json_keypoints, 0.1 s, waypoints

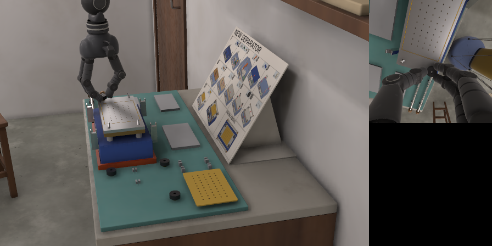R 579 119 135, -1 0 -100, -95 -31 1, 13, tips 0 -18 176, 15 17 178, -15 17 178. Base. Camera 577 -1286 650, 15 90 -41, 98 -18 -2
{"arm": {"points": [580.4, 118.3, 255.5, 594.9, 123.9, 135.3, 563.8, 113.6, 135.6], "thumb": [0.0, -18.4, 176.0], "index": [15.2, 16.8, 177.6], "middle": [-15.2, 17.0, 177.8]}, "base": [0.0, 0.0, 0.000]}

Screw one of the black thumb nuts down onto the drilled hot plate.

{"arm": {"points": [580.3, 117.8, 255.5, 589.4, 116.5, 135.4, 569.2, 118.9, 135.6], "thumb": [0.0, -11.3, 174.0], "index": [15.2, 11.7, 175.8], "middle": [-15.2, 11.0, 175.8]}}
